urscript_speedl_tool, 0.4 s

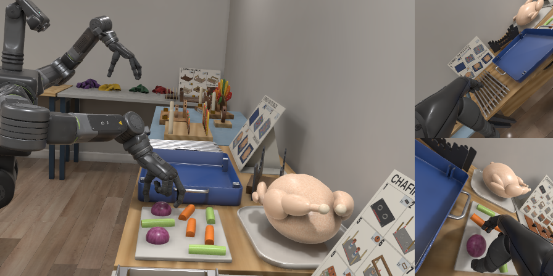R -91 439 1172, 0 100 0, 98 0 -19, 72, tips 15 4 124, 24 90 126, 6 90 125, -10 40 67, -21 39 59. L -333 165 1841, 0 100 0, -100 0 9, 96, tips 15 12 123, 21 -106 124, 4 -106 125, -13 -107 122, -28 -104 102. Base. Camera 1349, 2 21 98, 100 -8 0

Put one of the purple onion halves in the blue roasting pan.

speedl(in_tool([0.000, 0.001, 0.051, 0.00, 0.00, 0.00]), a=5) # right
rq_move(64) # right
set_thumb([0.000, 0.000, 0.000]) # right
set_index([0.000, 0.000, 0.000]) # right
set_middle([0.000, 0.000, 0.000]) # right
set_ring([0.000, 0.000, 0.000]) # right
set_little([0.000, 0.000, 0.000]) # right
speedl(in_tool([0.000, 0.000, 0.000, 0.00, 0.00, 0.00]), a=5) # left
rq_move(0) # left
set_thumb([0.000, 0.000, 0.000]) # left
set_index([0.000, 0.000, 0.000]) # left
set_middle([0.000, 0.000, 0.000]) # left
set_ring([0.000, 0.000, 0.000]) # left
set_little([0.000, 0.000, 0.000]) # left
set_base([0.000, 0.000, 0.000])
